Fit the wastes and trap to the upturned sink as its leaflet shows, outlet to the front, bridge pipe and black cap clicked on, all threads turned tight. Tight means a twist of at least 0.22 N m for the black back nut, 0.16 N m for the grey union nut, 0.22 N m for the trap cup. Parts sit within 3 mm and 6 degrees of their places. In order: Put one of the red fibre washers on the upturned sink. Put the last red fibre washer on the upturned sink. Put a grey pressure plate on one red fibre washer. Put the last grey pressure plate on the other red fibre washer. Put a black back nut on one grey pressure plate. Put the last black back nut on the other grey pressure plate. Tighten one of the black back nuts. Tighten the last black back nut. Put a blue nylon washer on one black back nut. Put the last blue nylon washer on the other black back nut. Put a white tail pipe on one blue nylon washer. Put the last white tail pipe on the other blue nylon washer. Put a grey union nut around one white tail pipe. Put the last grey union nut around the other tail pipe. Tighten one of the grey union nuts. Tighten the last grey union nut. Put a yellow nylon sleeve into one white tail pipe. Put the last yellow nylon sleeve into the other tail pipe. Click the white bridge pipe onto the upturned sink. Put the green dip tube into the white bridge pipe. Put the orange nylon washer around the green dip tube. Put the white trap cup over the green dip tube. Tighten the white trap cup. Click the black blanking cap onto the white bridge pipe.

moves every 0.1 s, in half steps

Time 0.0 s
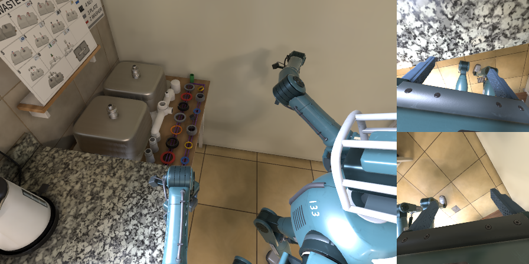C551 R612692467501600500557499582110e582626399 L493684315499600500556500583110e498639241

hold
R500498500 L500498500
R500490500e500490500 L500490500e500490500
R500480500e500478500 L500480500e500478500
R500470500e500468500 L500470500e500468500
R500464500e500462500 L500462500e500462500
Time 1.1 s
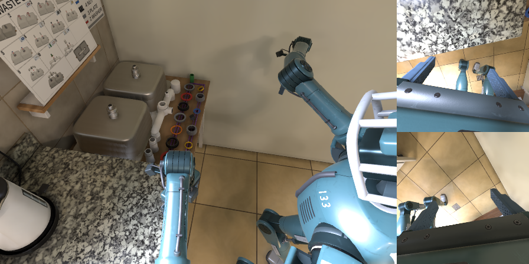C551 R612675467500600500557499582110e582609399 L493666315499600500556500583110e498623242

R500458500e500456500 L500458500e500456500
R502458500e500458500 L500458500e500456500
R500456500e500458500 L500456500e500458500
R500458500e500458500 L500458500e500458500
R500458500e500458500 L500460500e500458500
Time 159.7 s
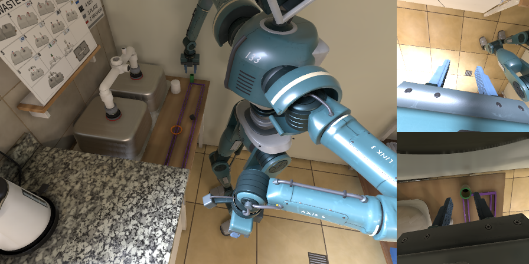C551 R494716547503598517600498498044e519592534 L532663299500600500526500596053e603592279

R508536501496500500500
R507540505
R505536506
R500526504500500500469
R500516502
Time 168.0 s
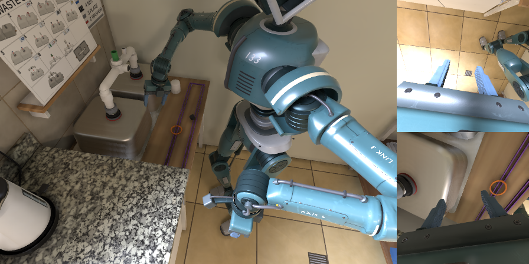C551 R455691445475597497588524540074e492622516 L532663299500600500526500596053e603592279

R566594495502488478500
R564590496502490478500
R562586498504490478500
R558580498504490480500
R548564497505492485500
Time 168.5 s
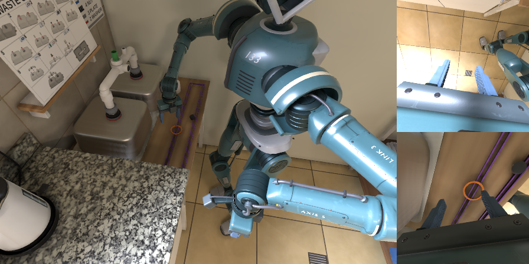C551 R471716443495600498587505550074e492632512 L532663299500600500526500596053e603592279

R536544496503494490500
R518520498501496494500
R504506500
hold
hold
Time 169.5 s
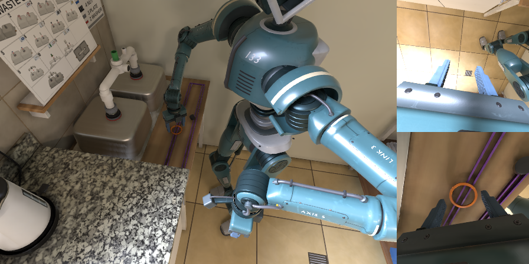C551 R477728442500600500585500552074e492638507 L532663299500600500526500596053e603592279

R502526500500500500474
R500516500
R500510500
hold
hold
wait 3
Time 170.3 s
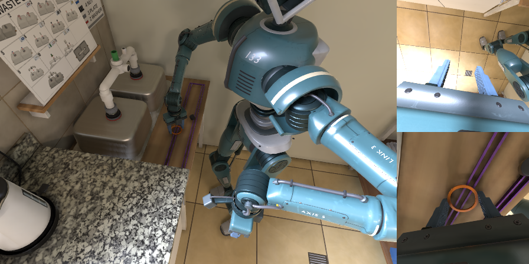C551 R477732442500600500585500553061e493640506 L532663299500600500526500596053e603592279

R498480502
R494456503
R479430508
R461416516
R452408521e491446527
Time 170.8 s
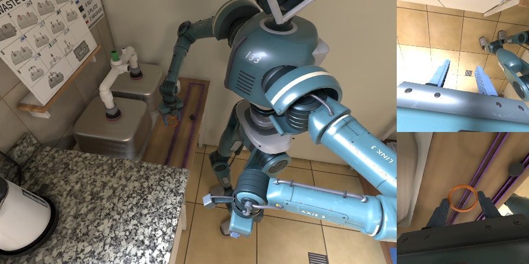C551 R472716445500600500585500552061e492633510 L532663299500600500526500596053e603592279

R448404521e490444525
R448404521
R446406521
R446408521498500500500
R446406523
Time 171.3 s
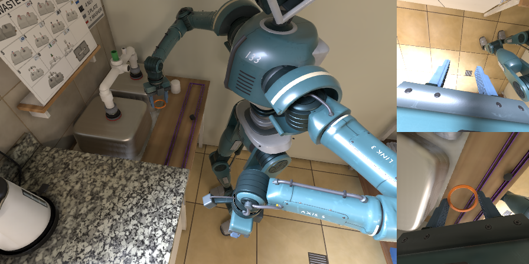C551 R457691451499600499585501552061e491620516 L532663299500600500526500596053e603592279

R448406523
R446406521
R446408521
R444408524
R446408523e485468495
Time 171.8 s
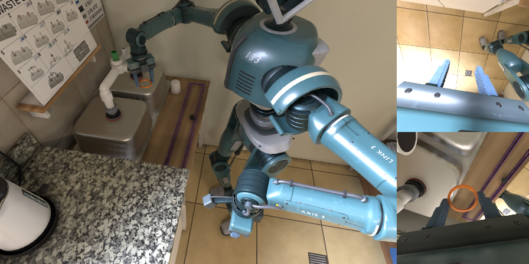C551 R443665457500600499585501552061e489612517 L532663299500600500526500596053e603592279

R446408523e481470490
R444410526
R440414528
R437418532
R432426539
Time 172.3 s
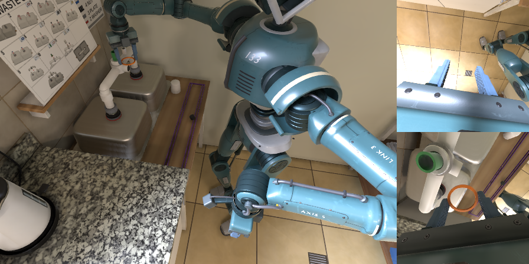C551 R426641465500600500585500552061e483605513 L532663299500600500526500596053e603592279

R426448547
R427472551
R440494546
R457506534
R478506518
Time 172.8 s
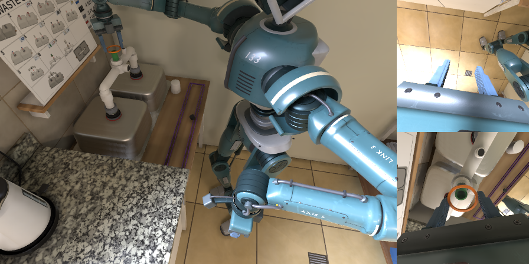C551 R411636476500600500585500552061e477602507 L532663299500600500526500596053e603592279

R492502505
R498502500500502500500
R500502500
R500500500500500500500
R500502500
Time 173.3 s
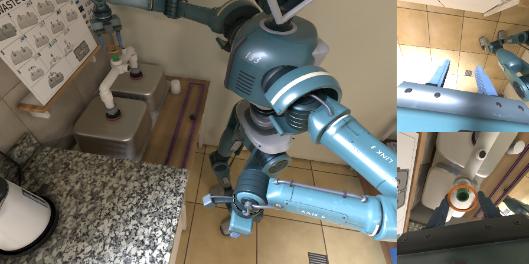C551 R410636476500600500586500552061e477602506 L532663299500600500526500596053e603592279

R500510502
R500522502
R500532502
R500540500
R500540500
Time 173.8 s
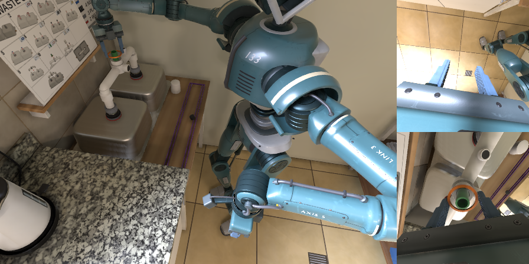C551 R410643477500600500586500552061e478605507 L532663299500600500526500596053e603592279

R500540500
R500536500e507508505
R500534500e507504505
R500526500
R500522502
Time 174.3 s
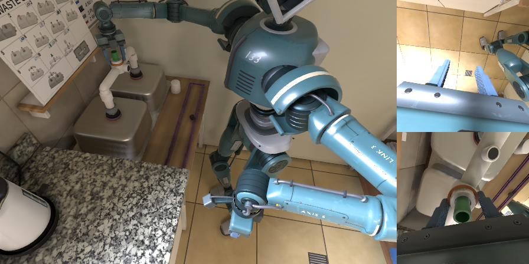C551 R410653477500600500586500552061e479607508 L532663299500600500526500596053e603592279

hold
R500506500
hold
hold
R500506500500500500515
hold
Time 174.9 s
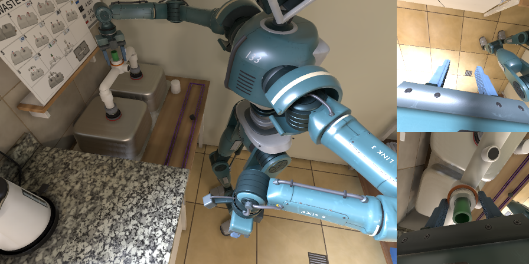C551 R411653477500600500586500552069e479607508 L532663299500600500526500596053e603592279

hold
hold
R500488500
R500468500
R504442502506496503500
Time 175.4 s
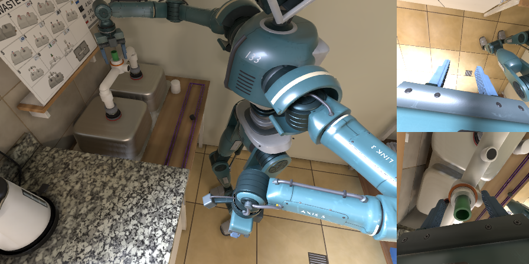C551 R411649477500600501585500552076e478607508 L532663299500600500526500596053e603592279

R510420501517488508500
R528416501523484510500
R552436499521484510500
R574474497519484512500
R586512497517484512500
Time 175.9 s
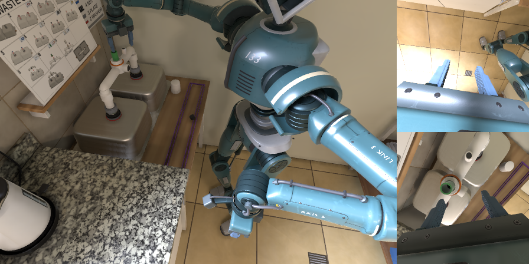C551 R423635476487597518577498564076e483602513 L532663299500600500526500596053e603592279

R590542497515484511500
R586560499513484511500
R583570502511484511500
R577574504509484509500
R571578505505484508500
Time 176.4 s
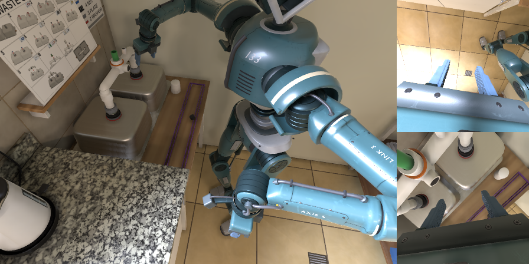C551 R446652477473593526567499574076e499603526 L532663299500600500526500596053e603592279

R567582507503484508500
R567584511503484506497
R564586516501486506500
R560588518498486504500
R556590523498486502500
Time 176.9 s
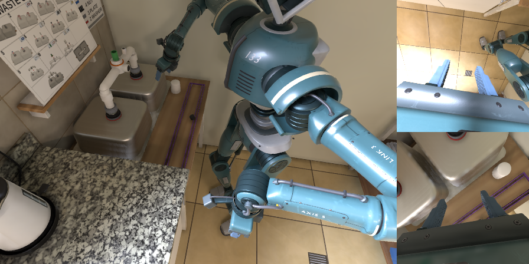C551 R463675480465591522556502583073e513600532 L532663299500600500526500596053e603592279

R553590527498486500500
R549590531496486498500
R542590540493488495500
R537590549493488491500
R528584560493488489500
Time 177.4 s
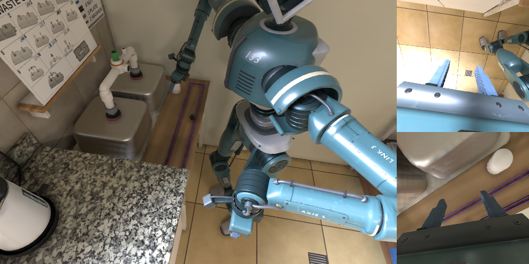C551 R474700491467594513545504589073e517598533 L532663299500600500526500596053e603592279

R517576571493490487500
R506564580492490481500
R495548589492490477500
R483528590491492475500
R480510580492494477500
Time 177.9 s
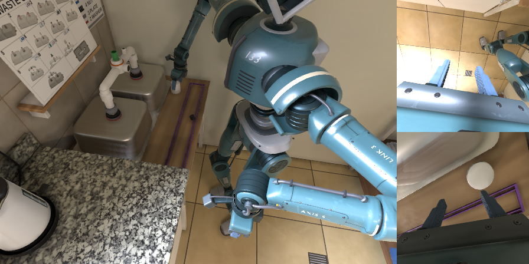C551 R474714514485599504538502592073e518597534 L532663299500600500526500596053e603592279

R481500570494494477500
R487494556494494479500
R492490537494496482500
R498494520
R501498506
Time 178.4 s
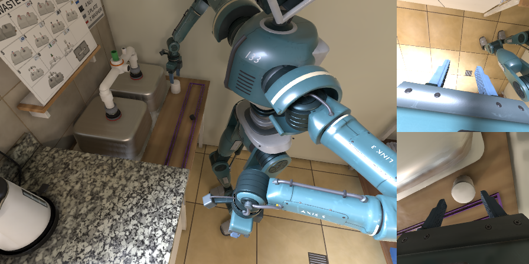C551 R471712525499600500535501594073e517598533 L532663299500600500526500596053e603592279

R502500500
hold
R500504500
R500518500
R502534500
R500548500
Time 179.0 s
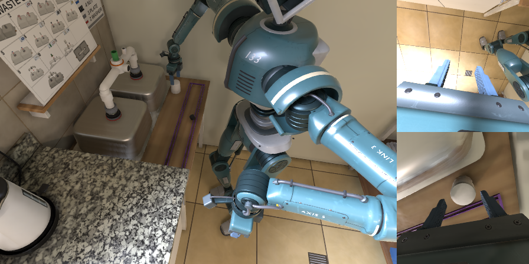C551 R471716525500600500535500594073e515600533 L532663299500600500526500596053e603592279

R500554500
R500550500
R500538500500500500472
R500522500
R500512500
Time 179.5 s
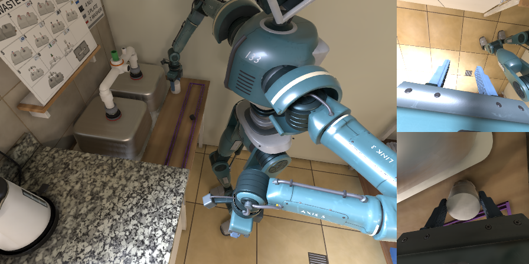C551 R471727525500600499535501594060e511608531 L532663299500600500526500596053e603592279

hold
R500504500
hold
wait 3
R500486498500500498500
R498470496500498496500
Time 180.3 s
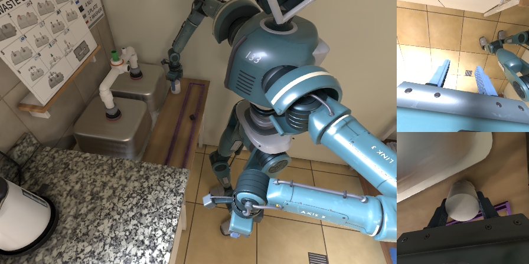C551 R471727525500600500535500594056e511608531 L532663299500600500526500596053e603592279

R492454485499496486500
R489446469498492476500
R480434456495488470500
R473422448493486471500
R469414447494484477500
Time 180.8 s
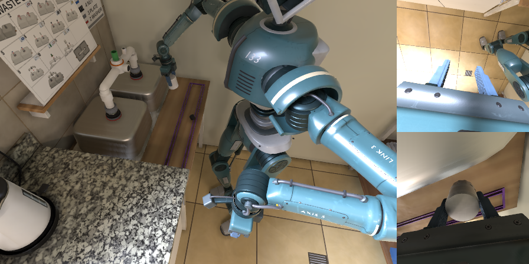C551 R467710516520598498527496596056e510606531 L532663299500600500526500596053e603592279

R467412447492482483500
R463412447491482491500
R461412450492484497500
R459412452492484503500
R457412452493482509500
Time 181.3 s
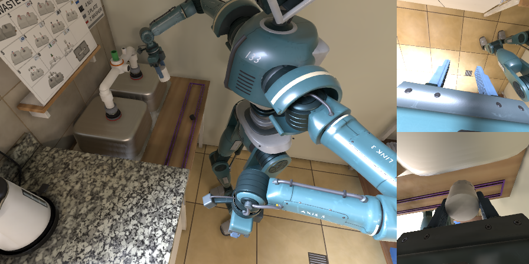C551 R457686503527596496511501599056e507605530 L532663299500600500526500596053e603592279

R455412454493482513500
R453412456493482515500
R454412458494482517500
R452410461496480520500
R448410463498480520500
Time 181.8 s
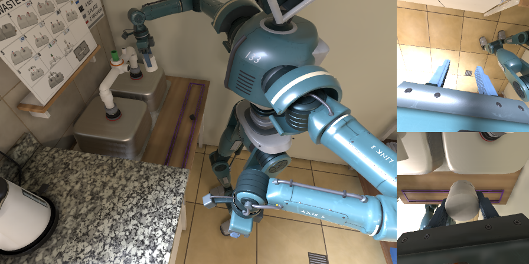C551 R444662492513599495492507599056e505603528 L532663299500600500526500596053e603592279

R446410465498480520500e468496485
R445412467500480518500e462494480
R445412471502480516500
R439416474501478512500
R431422475503478508500
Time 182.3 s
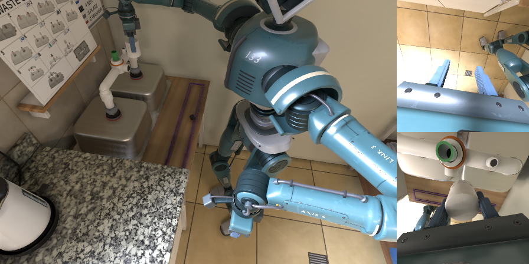C551 R429637483498600496472504596056e493603522 L532663299500600500526500596053e603592279

R423442475504478504500
R421464476506480499500
R438490478506484497500
R456508482504488498500
R477512490
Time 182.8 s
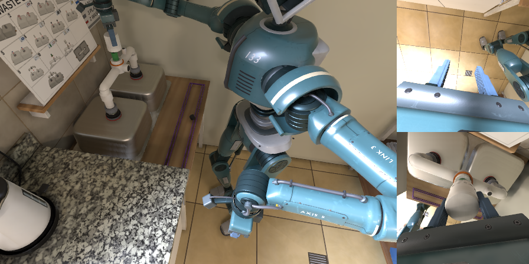C551 R412629477500600499457500590056e476601506 L532663299500600500526500596053e603592279

hold
hold
hold
R502510502
R502522502
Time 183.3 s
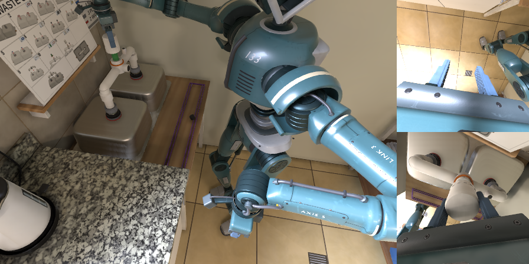C551 R411631477500600500456500590056e476601505 L532663299500600500526500596053e603592279

R502536502
R500544502
R500542502
R500532500
R500524498
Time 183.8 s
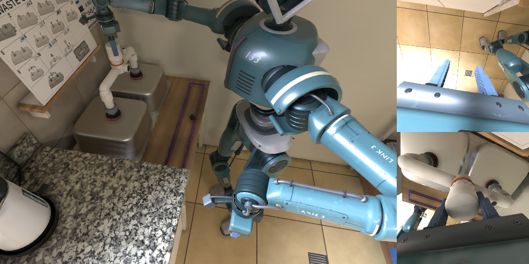C551 R411641477500600499456500590056e478605507 L532663299500600500526500596053e603592279

R500520500502500500500
R500512500
hold
hold
hold
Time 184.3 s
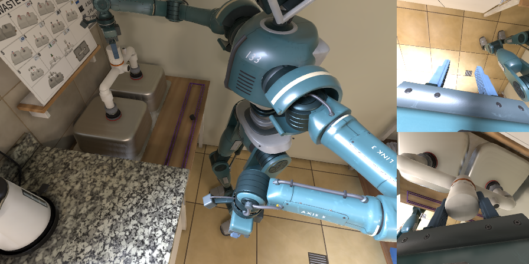C551 R411643477499600500456500590056e478606507 L532663299500600500526500596053e603592279

R500504502500542498500e500492502
R500504500500584498500
R500504500500600498500
R500504500500602498500
R500504500500602498500
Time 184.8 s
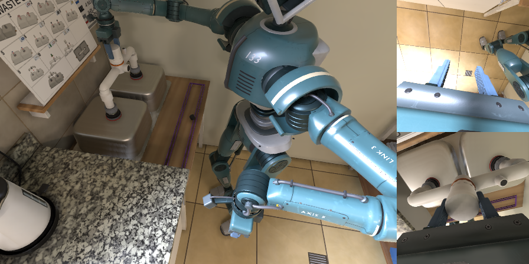C551 R411643476499600500530500595056e478606507 L532663299500600500526500596053e603592279

R500504500500602496500
R500504500500602496500
R500504500498602496500
R500504500498602496500
R500504500498602496500e500502498
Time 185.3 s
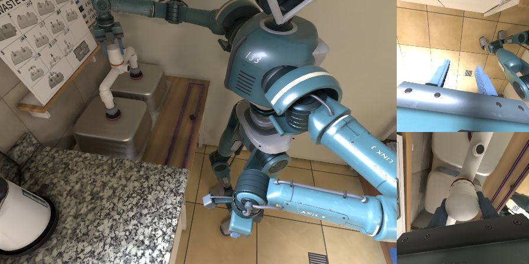C551 R411643476499600501595501532056e477608506 L532663299500600500526500596053e603592279

R500504500498602496500
R500504502498602496500
R500504502498602496500
R500504502498588496515
R500504502498516498500
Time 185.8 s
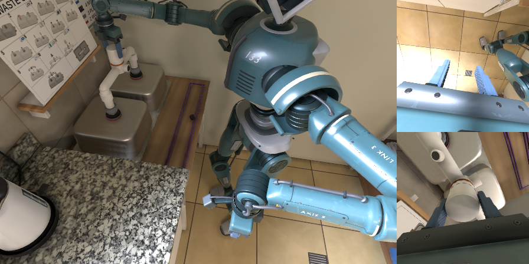C551 R410644476499600501588501452066e477609505 L532663299500600500526500596053e603592279

R500502500498436498500e500492502
R502500500498396500500
R502498502498388500500
R502500502498386500500
R500500500498388500500
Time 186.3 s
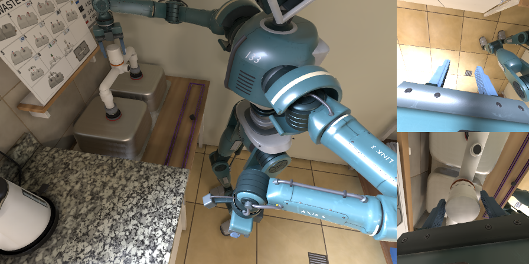C551 R411644476500600500589500545071e477608506 L532663299500600500526500596053e603592279

R500500500500388502500e500488504
R500498500500390502500
R500498500500388502500
R500500500500388500500
R500500500500388500500
